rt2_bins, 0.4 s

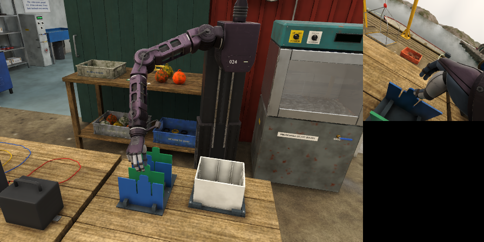R 476 -453 1010, 19 21 -96, 95 -30 13, 32, tips 13 17 105, 20 61 105, 5 61 105, -8 34 55, -18 33 50. Base. Camera 1254 -410 1570, -90 11 -43, 11 99 4

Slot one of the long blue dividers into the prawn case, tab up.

0 129 132 111 128 128 128 199 128 134 129 128 122 128 128 122 127 128 128 128 128 128 128 128 128 128
